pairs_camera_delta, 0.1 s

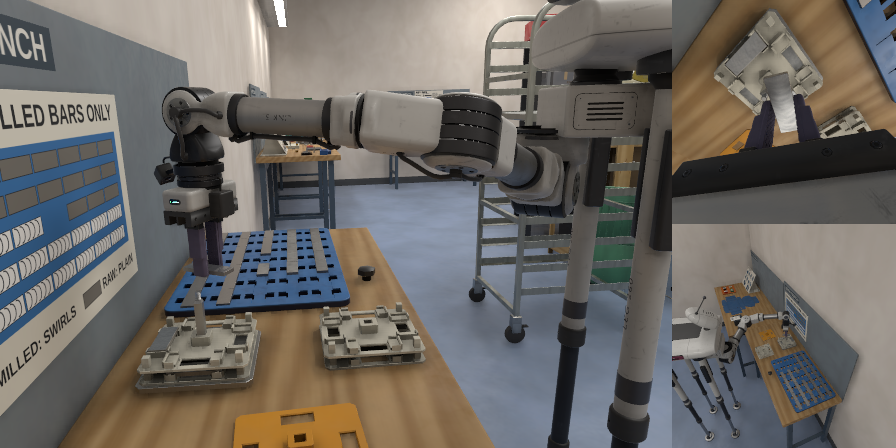R -191 61 726, 3 97 24, 39 -23 89, 24. Base. Camera 377, -3 -97 -24

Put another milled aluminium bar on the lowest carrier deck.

position x=-6 y=+17 z=-43 rotation rx=-0.3 ry=-9.2 rz=-2.4 grip=-8 | base forward=+0 left=+0 turn_left=+0.0
